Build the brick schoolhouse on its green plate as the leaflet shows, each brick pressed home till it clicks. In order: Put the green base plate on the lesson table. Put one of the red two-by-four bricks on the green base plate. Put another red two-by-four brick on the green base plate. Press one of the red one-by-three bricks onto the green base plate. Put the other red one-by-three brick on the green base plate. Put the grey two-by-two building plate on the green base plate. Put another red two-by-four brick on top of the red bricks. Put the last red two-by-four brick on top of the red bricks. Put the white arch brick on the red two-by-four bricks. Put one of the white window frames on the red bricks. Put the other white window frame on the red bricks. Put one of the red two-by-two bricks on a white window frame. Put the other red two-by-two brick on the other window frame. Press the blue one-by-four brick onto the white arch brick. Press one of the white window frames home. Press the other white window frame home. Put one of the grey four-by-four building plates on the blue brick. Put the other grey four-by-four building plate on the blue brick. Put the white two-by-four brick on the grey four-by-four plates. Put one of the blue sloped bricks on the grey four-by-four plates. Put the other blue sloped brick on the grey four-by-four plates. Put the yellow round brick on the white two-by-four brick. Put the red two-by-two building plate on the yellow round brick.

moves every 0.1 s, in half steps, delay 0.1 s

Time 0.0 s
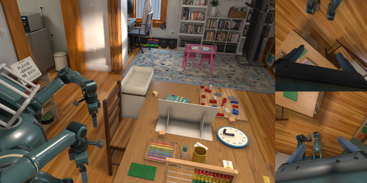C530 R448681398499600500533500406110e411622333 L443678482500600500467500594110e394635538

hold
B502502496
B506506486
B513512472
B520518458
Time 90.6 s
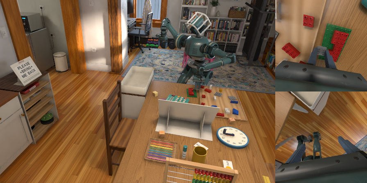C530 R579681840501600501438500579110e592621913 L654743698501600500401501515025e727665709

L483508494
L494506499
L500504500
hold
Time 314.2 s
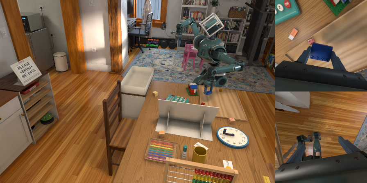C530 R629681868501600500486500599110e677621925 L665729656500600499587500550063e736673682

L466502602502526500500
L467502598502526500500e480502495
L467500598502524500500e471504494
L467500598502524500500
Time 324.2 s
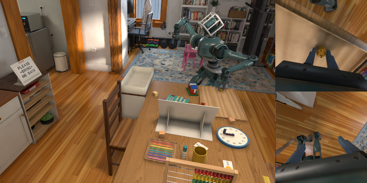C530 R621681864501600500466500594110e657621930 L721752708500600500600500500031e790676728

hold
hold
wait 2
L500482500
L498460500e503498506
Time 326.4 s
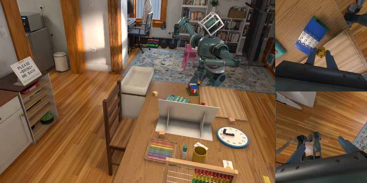C530 R621681864501600500466500594110e657621930 L656727706501600500590499544030e733669693

L446498499500490502500
L464500499500492502500
L482502500
L494504499
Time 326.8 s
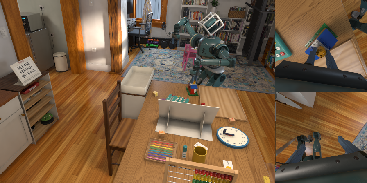C530 R621681864501600500466500594110e657621930 L646727705500600500586500551030e721669693

hold
hold
L502502500
L500502500
hold
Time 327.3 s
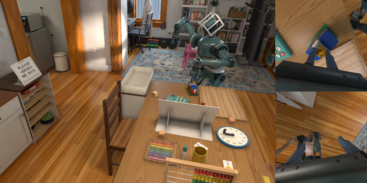C530 R621681864501600500466500594110e657621930 L646728705499600500586500551030e720669693

hold
hold
L500504502
L500508502
L500510502
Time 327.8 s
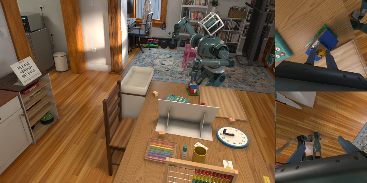C530 R621681864501600500466500594110e657621930 L645729705500600500586500551030e720669693

L500508500
L500506500
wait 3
L500504500
hold
hold
L500516500
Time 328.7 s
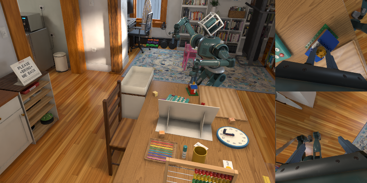C530 R621681865501600500466500594110e657621930 L645730706499600500586500551030e720669693

L500526500
L500526500
L500526500500500498500
hold
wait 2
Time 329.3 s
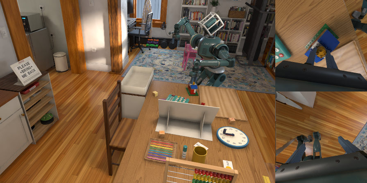C530 R621681865501600500466500594110e657621930 L645731706499600500586501551030e720670693

L500514500
L500504500500500498510
L500500500500500498509
L500498500
hold
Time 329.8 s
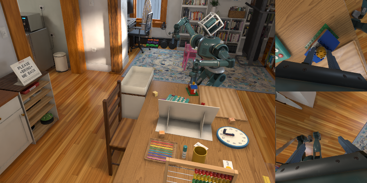C530 R621681864501600500466500594110e657621930 L645731705501600500586500551039e719670693

L500496500
L500480500
L501464496
Re500502500 L505464476500494500500e510484499
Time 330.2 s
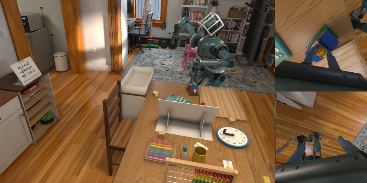C530 R621681864501600500466500594110e657621930 L645729706500600500586500551039e719669693

L509474451500486500506
L514486427500480500500
L518496410500476500500
L519502404500474500500
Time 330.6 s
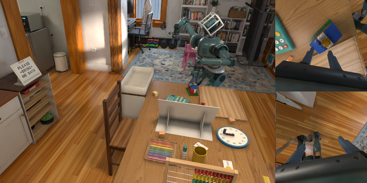C530 R621681865501600500466500594110e657621930 L647723696500600500581500558045e723668693

L519502402500474500500
L519506402498474500500
L519512406498474500500
L518528410498474500500
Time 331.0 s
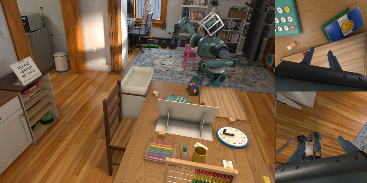C530 R621681864501600500466500594110e657621930 L652724675500600501568500573045e724668693

L517544416498476500500
L514558423498480500500
L513566429500482500500
L510564443500486500500
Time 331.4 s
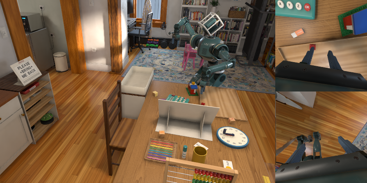C530 R621681864501600500466500594110e657621930 L655732656500600500554499584045e720671693

L508558455498488500500
L506544469498492500500
L503530480498494502500
L501518490
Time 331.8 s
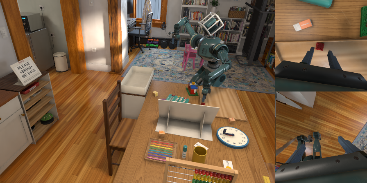C530 R621681864501600500466500594110e657621930 L658744646501600501546499589045e713676694

L501512496
hold
hold
L500500502
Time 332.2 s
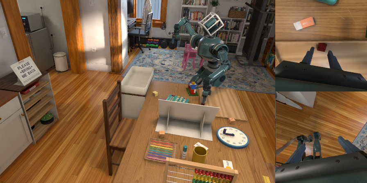C530 R621681864501600500466500594110e657621930 L658747644500600500544500590045e712677695

hold
hold
hold
L502512500
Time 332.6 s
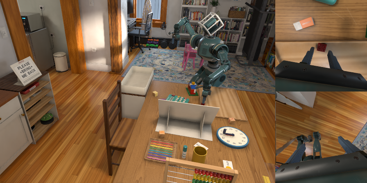C530 R621681864501600500466500594110e657621930 L658747644500600500545500590045e712677695

L504524503500502500500
L504528503e494504499
L502524502
L500516500500500500500
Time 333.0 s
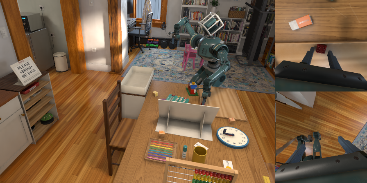C530 R621681864501600500466500594110e657621930 L658752645500600500545500589045e711678695

L500512500500500500474
hold
L500498500
hold
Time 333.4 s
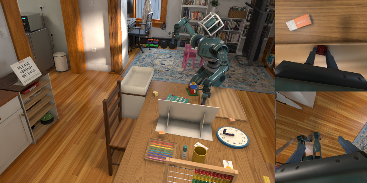C530 R621681864501600500466500594110e657621930 L658754645500600500545500589031e711679695

hold
hold
L500482500
L500460502
L499438508500498500500
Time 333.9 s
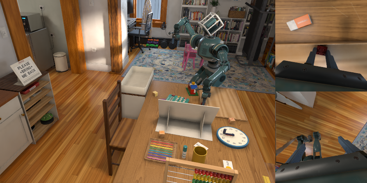C530 R621681864501600500466500594110e657621930 L658752645500600500545500589031e711678695

L496426514500496498500
L494418529500492498500
L489418549502490500500
L487430567502486500500
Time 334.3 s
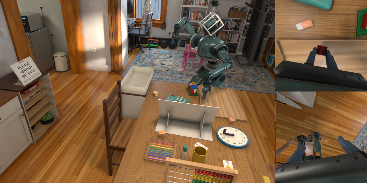C530 R621681864501600500466500594110e657621930 L657737648500600500542500591031e717672694

L485446579500482500500
L484468589500480500500
L481486596502478500500
L480496602502476500500
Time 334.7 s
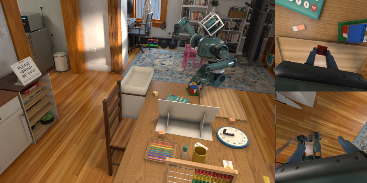C530 R621681865501600500466500594110e657621930 L654725665500600499531501595031e724669693

L481500600500476500500e502496500
L480502602500476500500e494490501
L481500598502478500500
L484500587502480500500
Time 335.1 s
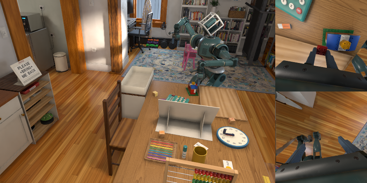C530 R621681864501600500466500594110e657621930 L650724687500600499514501599031e725668693

L486500573502482500500
L489502555502486500500
L493502539500492500500
L495502520500496500500
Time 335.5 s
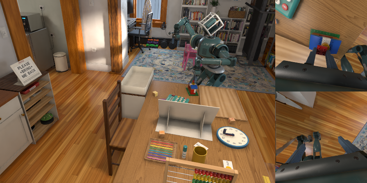C530 R621681864501600500466500594110e657621930 L647724703500600500501500600031e722667693

L497504506
hold
hold
hold
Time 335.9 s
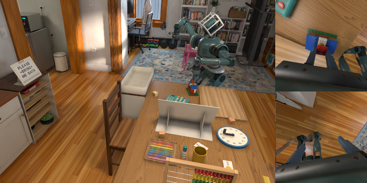C530 R621681864501600500466500594110e657621930 L647725705500600500499500600031e721667693

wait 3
L502506500
L502510498
L500510498
L500508500
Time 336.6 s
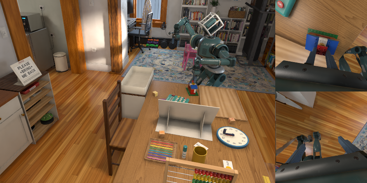C530 R621681864501600500466500594110e657621930 L647726705500600500499500600031e721668693

L500506502
hold
hold
hold
hold
L500502500
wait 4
L500504500
hold
hold
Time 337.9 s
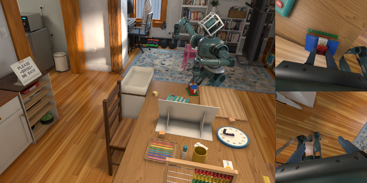C530 R621681865501600500466500594110e657621930 L647727705500600500499500600031e721668693

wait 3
L502516500
L502526500
L502526500
L502526500
hold
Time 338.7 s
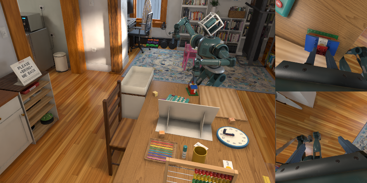C530 R621681865501600500466500594110e657621930 L647728705499600500499500600031e721668693

hold
hold
L502514500
L502504500500500498510
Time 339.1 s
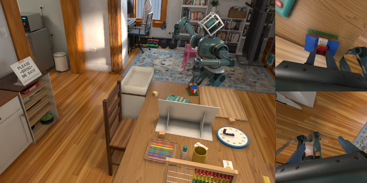C530 R621681865501600500466500594110e657621930 L647728705499600499499500600031e721668693

L502500500500500498508
hold
hold
L498496500
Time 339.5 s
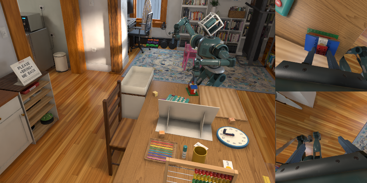C530 R621681865501600500466500594110e657621930 L647728705500600500499500600039e721669693

L498484500
L500466500
L502448502
L505436505500500500540
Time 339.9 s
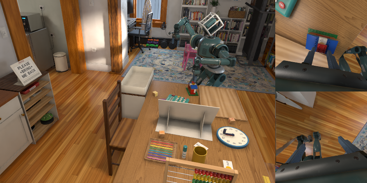C530 R621681864501600500466500594110e657621930 L647723705500600500499500600039e721668693

L515430512500500500540
L529432522502500500536
L544448536
L553468543
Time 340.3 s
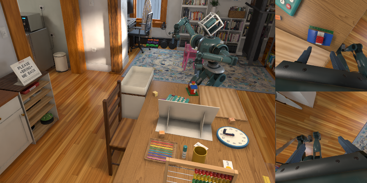C530 R621681864501600500466500594110e657621930 L652708709499600500499500600066e724665693

L553486543500500498500
L546496536
L533500529
L522500519
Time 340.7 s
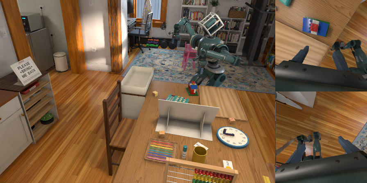C530 R621681864501600500466500594110e657621930 L662705718500600500499500600080e731666694

L511502510
hold
hold
hold
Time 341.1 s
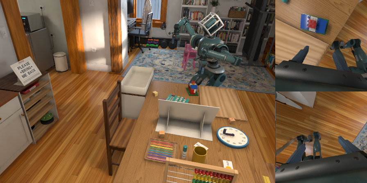C530 R621681864501600500466500594110e657621930 L664706720500600500499500600080e733666694

hold
hold
hold
hold
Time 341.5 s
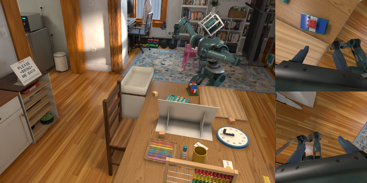C530 R621681864501600500466500594110e657621930 L664706720500600500499500600080e733666694

hold
hold
hold
hold
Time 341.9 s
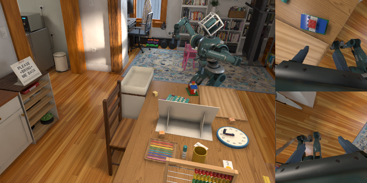C530 R621681864501600500466500594110e657621930 L664706720500600500499500600080e733666694

done
